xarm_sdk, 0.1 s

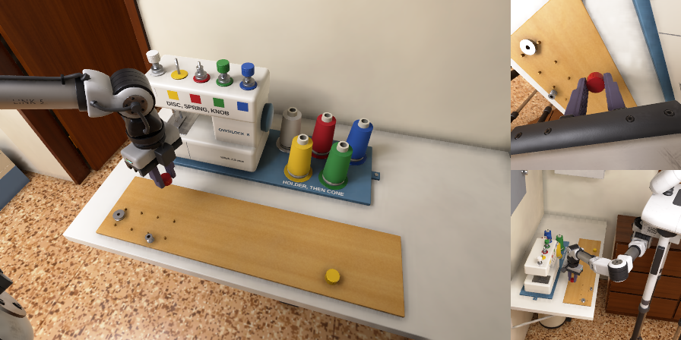R 569 209 83, 0 0 -100, 100 0 0, 25. Base. Camera 342 -194 588, 54 37 -76, 55 -83 -1
arm.set_servo_cartesian([569.1, 209.1, 83.4, 180.0, -0.3, 89.8])
arm.set_gripper_position(193)
base.move(0.0, 0.0, 0.0)

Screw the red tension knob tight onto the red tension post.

arm.set_servo_cartesian([577.3, 208.8, 142.4, 180.4, 0.0, 93.3])
arm.set_gripper_position(142)
base.move(-0.1, -0.1, 0.0)
